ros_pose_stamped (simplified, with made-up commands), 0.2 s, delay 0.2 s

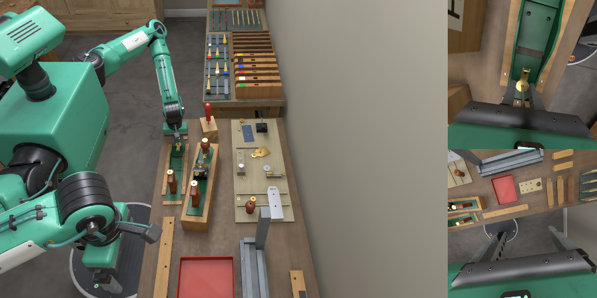R 376 -438 523, 0 0 -100, 0 -100 0, 110. L 334 310 31, 0 -2 -100, -100 -8 0, 27. Base. Camera 590 -663 1116, -2 65 -76, 100 2 -1
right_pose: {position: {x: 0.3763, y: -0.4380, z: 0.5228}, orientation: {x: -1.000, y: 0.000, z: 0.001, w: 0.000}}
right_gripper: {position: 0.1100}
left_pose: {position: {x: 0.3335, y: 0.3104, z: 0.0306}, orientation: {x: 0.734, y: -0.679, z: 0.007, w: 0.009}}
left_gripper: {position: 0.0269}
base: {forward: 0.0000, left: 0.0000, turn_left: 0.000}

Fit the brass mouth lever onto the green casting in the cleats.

right_pose: {position: {x: 0.3760, y: -0.4379, z: 0.5228}, orientation: {x: -1.000, y: 0.000, z: 0.001, w: 0.000}}
left_pose: {position: {x: 0.3330, y: 0.3106, z: 0.0228}, orientation: {x: 0.734, y: -0.679, z: 0.007, w: 0.009}}
left_gripper: {position: 0.0208}
base: {forward: 0.0001, left: 0.0000, turn_left: 0.000}
